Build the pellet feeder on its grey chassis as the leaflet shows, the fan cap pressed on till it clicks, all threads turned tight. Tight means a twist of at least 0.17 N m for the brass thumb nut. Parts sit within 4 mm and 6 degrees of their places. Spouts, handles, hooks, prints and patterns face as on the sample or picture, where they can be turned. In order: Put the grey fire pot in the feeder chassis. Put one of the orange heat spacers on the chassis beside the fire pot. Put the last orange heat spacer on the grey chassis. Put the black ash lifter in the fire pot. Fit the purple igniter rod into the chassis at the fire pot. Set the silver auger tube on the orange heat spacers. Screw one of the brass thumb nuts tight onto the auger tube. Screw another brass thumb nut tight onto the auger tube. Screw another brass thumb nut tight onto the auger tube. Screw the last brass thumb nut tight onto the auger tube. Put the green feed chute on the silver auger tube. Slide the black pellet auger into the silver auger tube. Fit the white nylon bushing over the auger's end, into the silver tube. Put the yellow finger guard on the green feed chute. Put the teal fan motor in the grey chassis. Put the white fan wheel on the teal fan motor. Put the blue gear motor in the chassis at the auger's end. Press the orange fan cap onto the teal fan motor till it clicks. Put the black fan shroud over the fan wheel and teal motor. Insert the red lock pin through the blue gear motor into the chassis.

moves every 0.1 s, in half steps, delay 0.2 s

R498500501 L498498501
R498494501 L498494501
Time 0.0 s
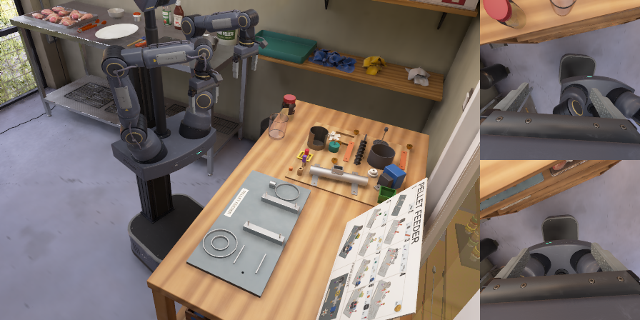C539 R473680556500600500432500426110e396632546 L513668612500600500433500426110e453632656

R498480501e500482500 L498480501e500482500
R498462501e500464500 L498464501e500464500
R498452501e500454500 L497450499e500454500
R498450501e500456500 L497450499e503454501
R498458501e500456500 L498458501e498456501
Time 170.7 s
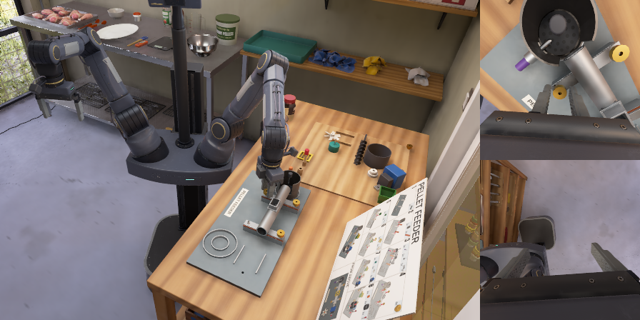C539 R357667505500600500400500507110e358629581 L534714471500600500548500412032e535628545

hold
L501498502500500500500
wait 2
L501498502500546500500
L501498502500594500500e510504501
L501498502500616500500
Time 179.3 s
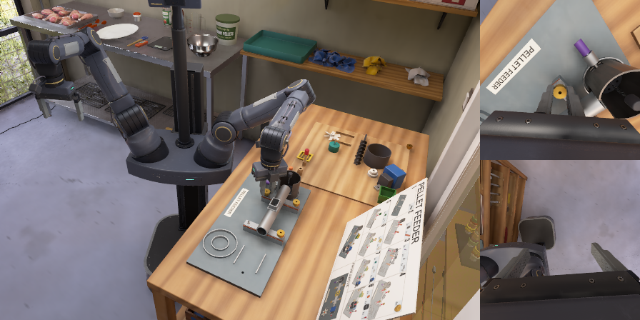C539 R357667505500600500400500507110e358629581 L534715471501600500595500530022e564654544

hold
hold
hold
L502500503502504499511
hold
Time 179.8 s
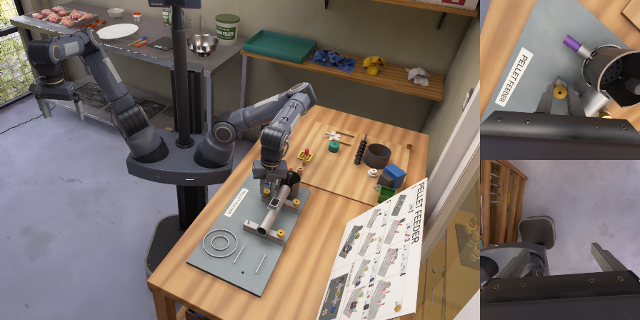C539 R357667505500600500400500507110e358629581 L534715471500600499600500506023e566657543

hold
hold
hold
hold
hold
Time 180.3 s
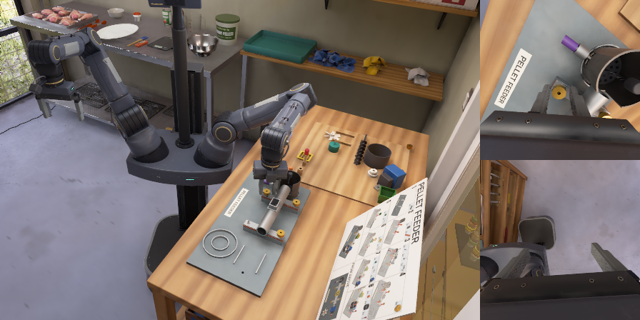C539 R357667505500600500400500507110e358629581 L534715472501600500600499505034e566657543

L498498501
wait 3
L499476503
L502454503498498501500
L510432501497488499500
L523424501496476497507
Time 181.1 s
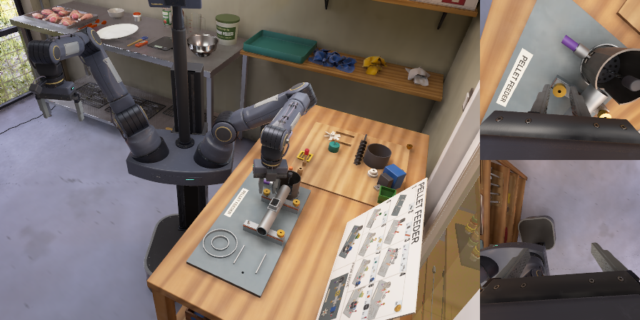C539 R357667505500600500400500507110e358629581 L534712471501600500600499505034e566656543

L543436499495458496500e480470518
L558458497495444496500
L567474497494434497500
L569484496491432496500
L567496497491434496500
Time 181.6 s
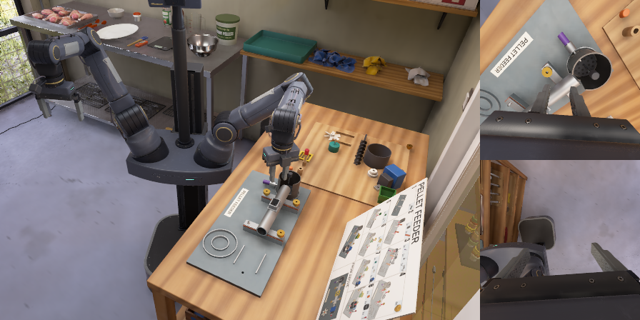C539 R357667505500600500400500507110e358629581 L544697471503600497593498537034e561649547

L567506497489434497500
L564514496489436497500
L569520496487434498500e500498512
L566522495487436498500e502502508
L563522497487438501500
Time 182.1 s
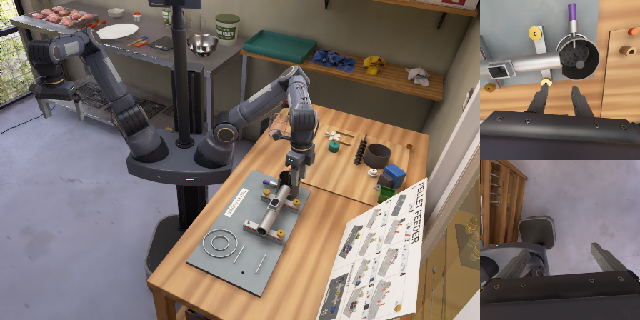C539 R357667505500600500400500507110e358629581 L561698469509599492556501583041e558645552

L547516499489452501500
L534512499493466499500
L518506499495482498500
L504500500497494499500
hold
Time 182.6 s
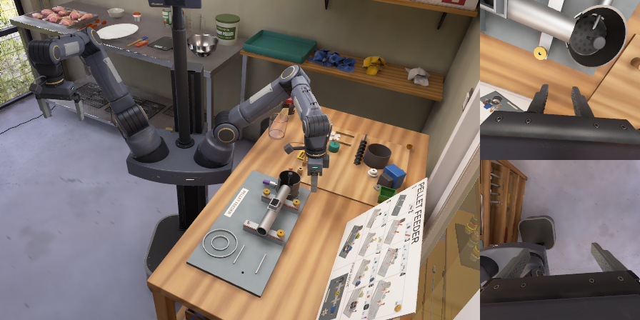C539 R357667505500600500400500507110e358629581 L574703468513598488517510598041e559645553

hold
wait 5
B498501500
B492503500
B484507500
B475510500
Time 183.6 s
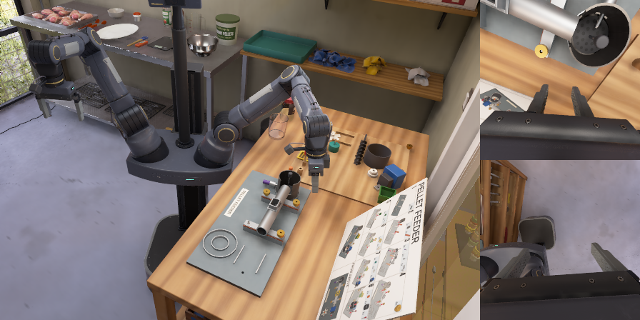C539 R357667505500600500400500507110e358629581 L574703468514598488516510598041e558645554

L501498506 B466514500
B458517500
B451520500
B445522500
B440524500
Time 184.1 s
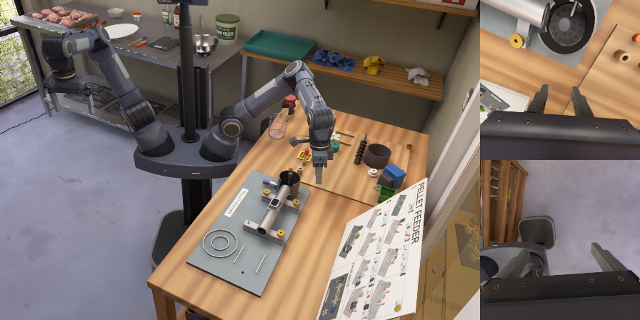C539 R363668519500600500400500507110e365629595 L581703482514598488516510598041e565645567

B436526500
B432527500
B432528500
B431528500
B432528500
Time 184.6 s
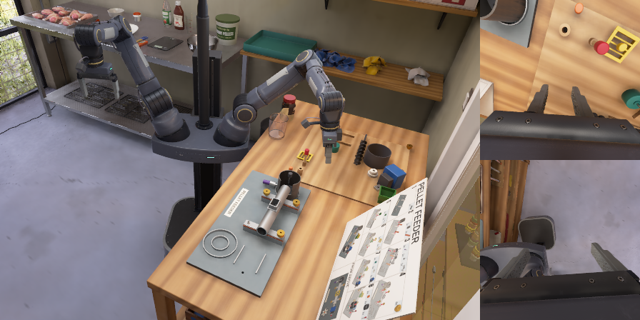C539 R378667549500600500400500507110e379629625 L595703512514598487516510598041e579645597

B434526500
B438525500
B443523500
B448521500
B455518500
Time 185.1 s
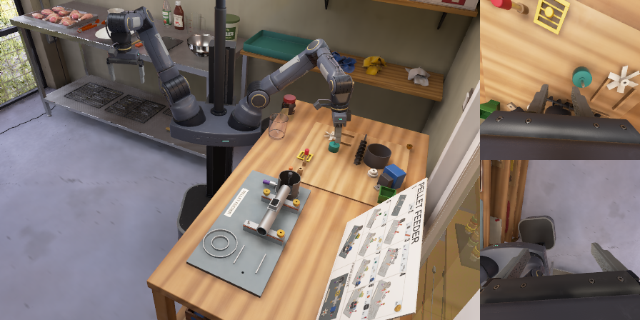C539 R394667582500600500400500507110e396629658 L612703545514598487516510598041e596645630

B461516500
B469513500
B478509500
B488505500
hold
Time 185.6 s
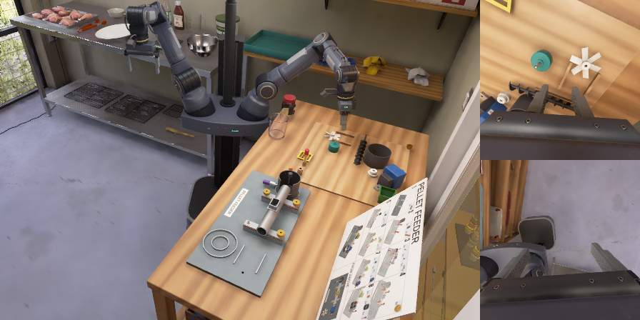C539 R405667604500600500400500507110e406629679 L622703567514598487516511598041e606645652

hold
hold
hold
hold
hold
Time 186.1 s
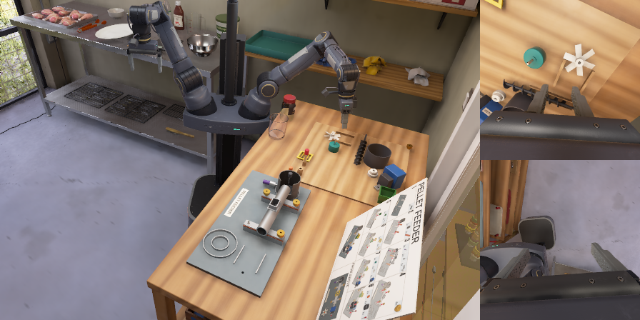C539 R406668606500600500400500507110e408629682 L623703569514598487516510598041e608645655

hold
L516502500496484500500
L534504499492466502500
L554508497488448502500
L564510496483438503500
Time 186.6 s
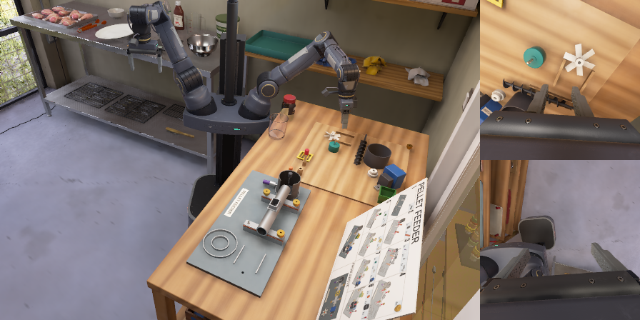C539 R406667607500600500400500507110e408629682 L624703569514598487512511599041e608645655

L569510496481432504500e508508498
L571510497480430505500e511512496
L571510497481430506500e512514493
L571510497479432507500e511514491
L572510494476432507500e511516491
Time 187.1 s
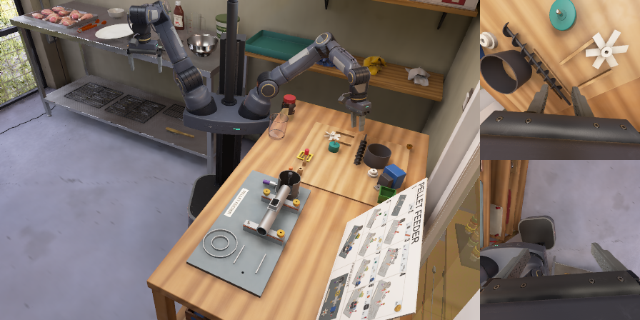C539 R406667607500600500400500507110e408629682 L641706568519597482460524588041e609647654

L573510496476430507500e513518490
L571508497477430508500
L571510497475432509500
L571510497474434510500
L573510496472432511500
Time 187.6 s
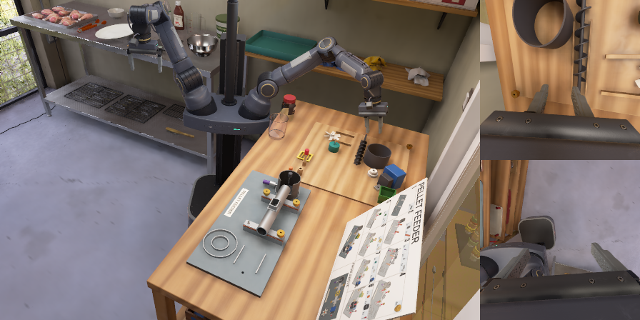C539 R406667607500600500400500507110e408629682 L660709567525594477416533543041e612651651

L571510497472434511500
L569510496473436513500e520534482
L569508496473436513500
L571510497471434514500
L571510497468436513500
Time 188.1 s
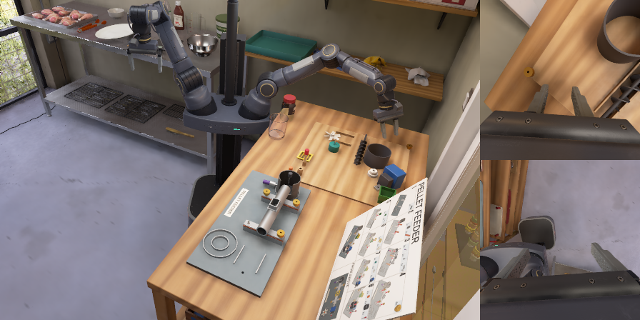C539 R406667607500600500400500507110e408629682 L678712565531591471405526481041e616657647

L565510498471442514500
L551512497476454511500
L534514499483468507500
L516510500490482503500
hold
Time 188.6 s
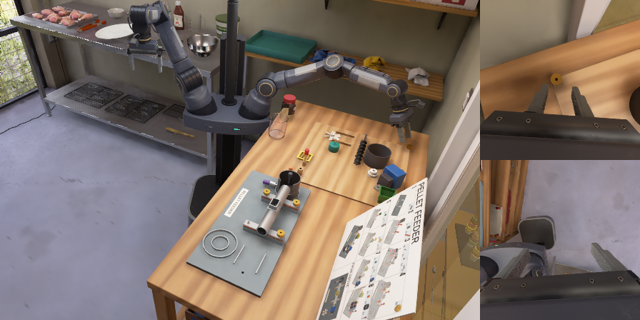C539 R406667607500600500400500507110e408629682 L695715564536587467427504432041e620667640

hold
L499496503
hold
hold
L501508497500502500500
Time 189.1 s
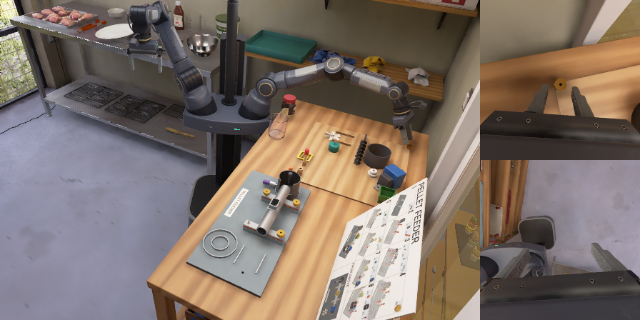C539 R406667607500600500400500507110e408629682 L698717564537587466433500426041e621669639

L505518493
L508524489
L507522492
hold
L500502500
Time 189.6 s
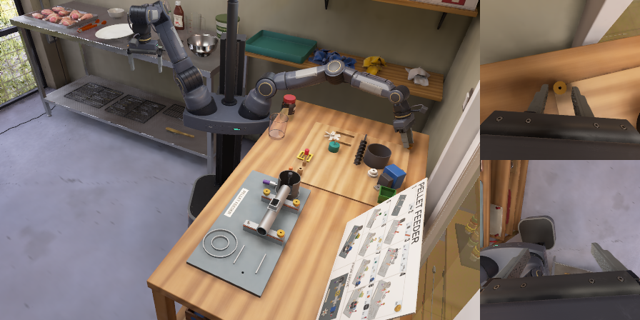C539 R406667607500600500400500507110e408629682 L699721562537587466432500427041e622671637

hold
hold
L497496504500500500460
hold
hold
L498498501
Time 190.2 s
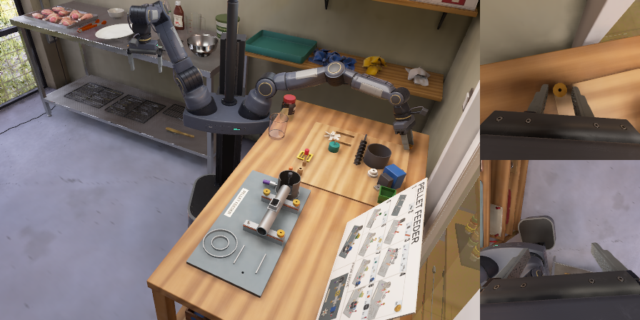C539 R406667607500600500400500507110e408629682 L700722562537587466432500427041e622673636

hold
hold
hold
hold
L497494502
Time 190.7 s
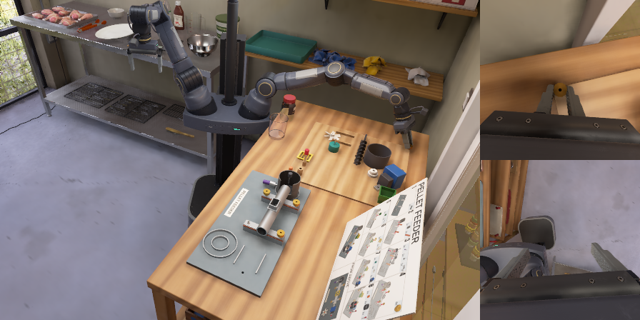C539 R406667607500600500400500507110e408629682 L700722562537587466432500427022e622673636

L493476504500498500500
L485458506501492502500
L450454512503474510500e483454514
L411464520504456516500
L388468529505444518500
L383472533505440518500
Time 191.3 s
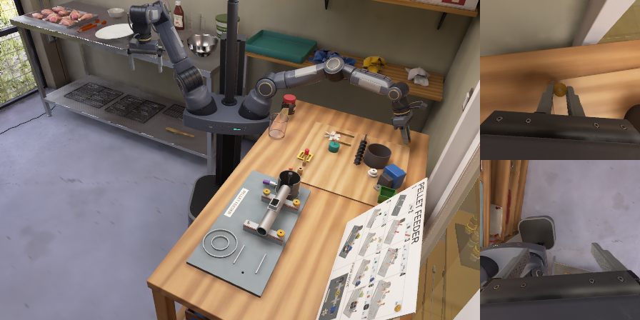C539 R406667607500600500400500507110e408629682 L693716563537589472441498419022e620668637

L383472533506436515500
L384472531506438510500e452438504
L383470529507438508500
L384470531507436505500
L384470531508436502500
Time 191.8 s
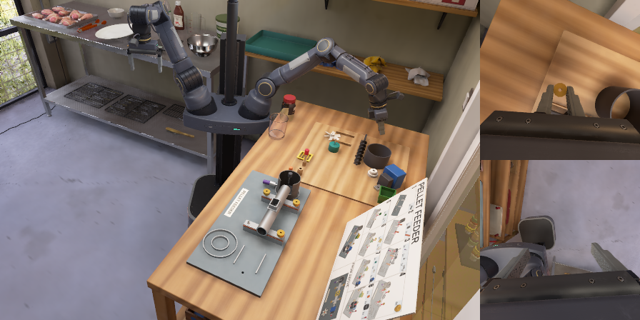C539 R406667607500600500400500507110e408629682 L664709570535593495491498400022e608647642

L389472528507440501500
L408476524506450499500e473478497
L436482517503464498500
L465490511503480498500
hold
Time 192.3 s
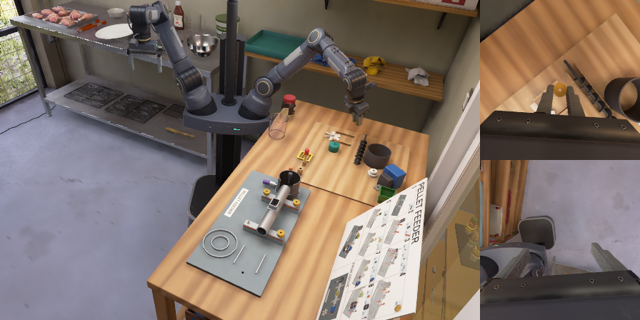C539 R406667607500600500400500507110e408629682 L638702577532593517540503408022e597637641

hold
hold
B501500500
B508498496
B522494490
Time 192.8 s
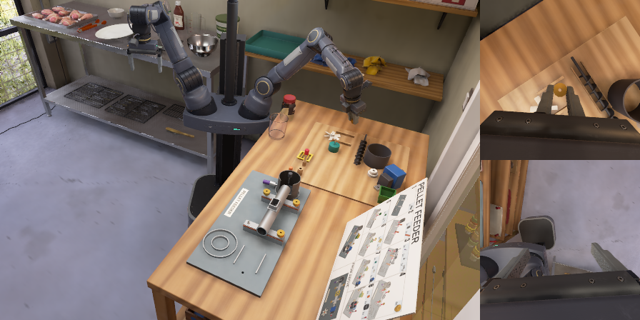C539 R406667607500600500400500507110e408629682 L636702577532593520545504411022e596637640

B537489482
B548485477
B555482473
B558482472
B553484475
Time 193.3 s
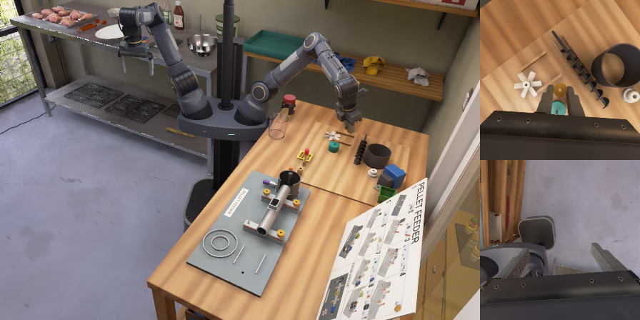C539 R397667596500600500401500512110e403629673 L624702555532593518540504408022e590637623

B544487479
L501498506498500501500 B530491485
B515495492
B510497495
B518497492
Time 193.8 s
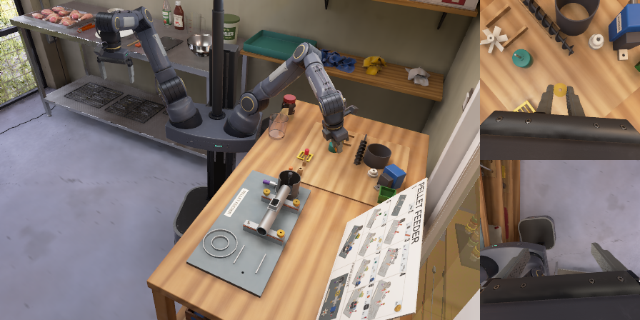C539 R382668581500600500402500520110e394629658 L605702523534593515533504406022e575636592

B534495484
B548492478
B556490475
B560489473
B556490475
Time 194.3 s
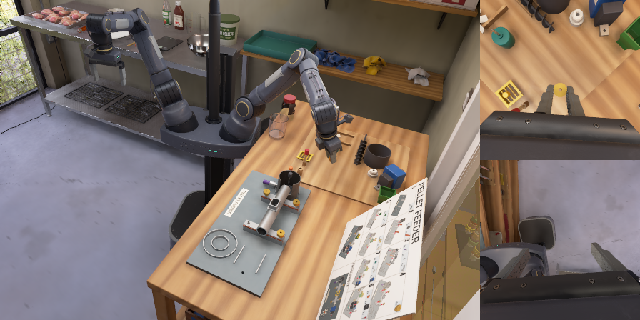C539 R374667573500600500403500524110e390629649 L595702503534593513528503404022e568637576

B548492478
B536494483
B520497490
B510499495
B515500493
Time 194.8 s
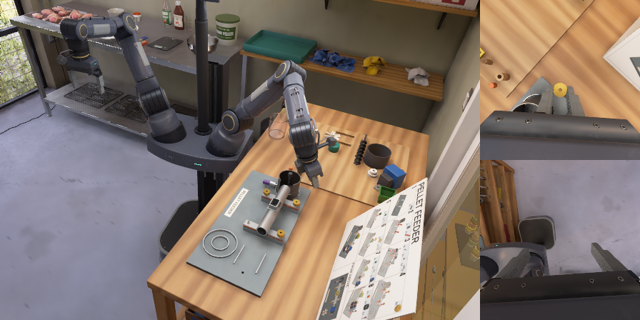C539 R359668557500600500405500532110e381629632 L574702471535593511521504402022e553636544

B529499487
B545498480
B556497475
B560497473
B557497474
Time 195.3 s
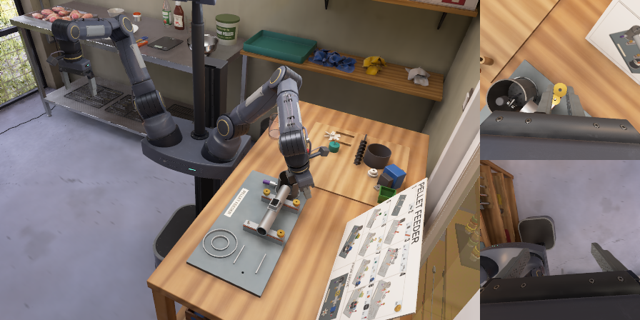C539 R353667550500600500407500536110e377629623 L563702454535593509516503401022e546636529

B551498476
B540499482
B525499489
hold
hold
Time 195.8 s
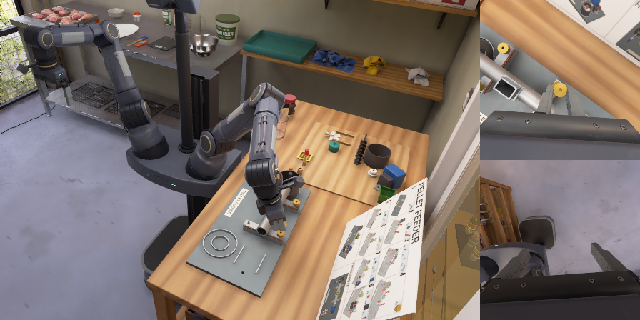C539 R339668534500600500410500543110e369629606 L541702422536593507509504400022e529636498

hold
hold
L497502495
hold
hold
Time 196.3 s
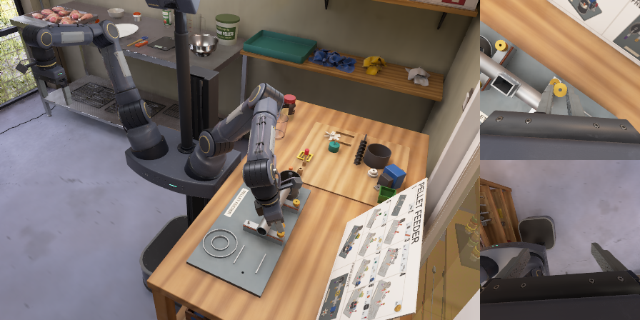C539 R339667535500600500410500544110e368629605 L540702422536593506508503400022e527636495

hold
L480498518501486497500
L457498533502472495500
L432496550502458487500
L420496561503448485500
